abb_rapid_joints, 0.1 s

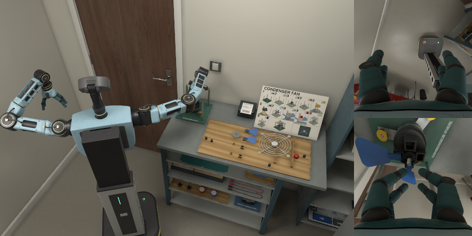R joints 68 80 -59 56 -76 98 -4, 430 -579 160, 11 36 -93, -95 32 1, 20, tips 19 -18 131, 19 18 131, -19 18 131, -19 -18 131. L joints 127 80 -93 121 -66 115 -44, 339 321 314, 0 0 -100, 0 -100 0, 112, tips 19 66 131, 19 -66 131, -19 -66 131, -19 66 131. Torso joints 734. Base. Camera -1145 -244 1457, 72 -10 -69, -18 -98 -4
T_ROB_R: MoveAbsJ [68.0,80.0,-58.7,56.0,-76.4,98.3,-3.8], vmax, fine, tool0;
T_ROB_R: g_MoveTo 20.4;
T_ROB_R: Set_thumb [18.8,-18.2,130.8];
T_ROB_R: Set_index [18.6,18.3,130.9];
T_ROB_R: Set_middle [-18.6,18.2,131.0];
T_ROB_R: Set_ring [-18.6,-18.4,130.9];
T_ROB_L: MoveAbsJ [127.3,79.9,-93.2,121.1,-65.5,114.7,-43.5], vmax, fine, tool0;
T_ROB_L: g_MoveTo 111.7;
T_ROB_L: Set_thumb [18.6,66.1,131.1];
T_ROB_L: Set_index [18.6,-66.1,131.0];
T_ROB_L: Set_middle [-18.6,-66.1,131.0];
T_ROB_L: Set_ring [-18.6,66.1,131.0];
Set_torso [733.8];
Set_base [0.0,0.0,0.0];

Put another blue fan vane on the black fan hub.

T_ROB_R: MoveAbsJ [71.6,80.5,-58.9,62.4,-87.0,104.5,-16.7], vmax, fine, tool0;
T_ROB_R: g_MoveTo 19.9;
T_ROB_R: Set_index [18.6,18.0,130.8];
T_ROB_R: Set_middle [-18.6,18.5,131.1];
T_ROB_R: Set_ring [-18.6,-18.5,130.9];
Set_base [0.1,0.0,0.0];
